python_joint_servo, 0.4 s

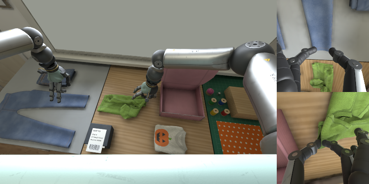R joints 81 21 -107 89 -62 -7 77, 515 -48 78, 2 13 -99, 16 98 13, 0, tips 0 -12 143, 23 78 145, 0 5 143, -23 77 145. L joints 92 53 -111 79 -74 6 -76, 547 425 142, -6 2 -100, 98 -20 -6, 28, tips 0 23 145, 23 -100 131, 0 -22 147, -23 -102 129. Torso joints 795. Base. Head 0 57. Camera 126 1 748, 54 0 -84, 0 -100 0
right.servo_j([1.419, 0.360, -1.875, 1.562, -1.082, -0.117, 1.348])
right.gripper.move(0.000)
right.move_thumb(0.000, -0.012, 0.143)
right.move_index(0.023, 0.078, 0.145)
right.move_middle(0.000, 0.005, 0.143)
right.move_ring(-0.023, 0.077, 0.145)
left.servo_j([1.601, 0.920, -1.946, 1.370, -1.289, 0.097, -1.320])
left.gripper.move(0.028)
left.move_thumb(0.000, 0.023, 0.145)
left.move_index(0.023, -0.100, 0.131)
left.move_middle(0.000, -0.022, 0.147)
left.move_ring(-0.023, -0.102, 0.129)
torso.move(0.795)
base.move(0.000, 0.000, 0.000)
head.move(-0.001, 0.999)

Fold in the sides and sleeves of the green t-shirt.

right.servo_j([1.423, 0.385, -1.878, 1.569, -1.084, -0.113, 1.331])
right.move_thumb(0.000, 0.002, 0.137)
right.move_middle(0.000, -0.011, 0.135)
right.move_ring(-0.023, 0.078, 0.145)
left.servo_j([1.601, 0.920, -1.945, 1.371, -1.290, 0.097, -1.318])
left.move_thumb(0.000, 0.024, 0.145)
left.move_index(0.023, -0.103, 0.129)
left.move_middle(0.000, -0.021, 0.147)
left.move_ring(-0.023, -0.103, 0.129)
